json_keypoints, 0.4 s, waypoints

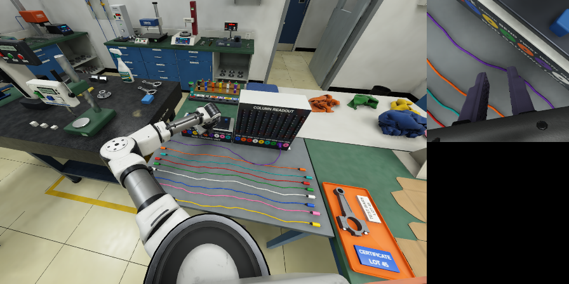R 830 9 109, 36 21 -91, 58 -81 4, 24. Base. Camera 248 -6 679, 67 -5 -74, -8 -100 0
{"arm": {"points": [787.4, -16.5, 218.1, 817.4, 26.9, 108.1, 842.7, -8.6, 109.7]}, "base": [0.0, 0.0, 0.000]}

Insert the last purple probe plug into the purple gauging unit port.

{"arm": {"points": [833.8, 119.9, 213.9, 853.5, 169.5, 104.2, 887.2, 141.7, 106.4]}}
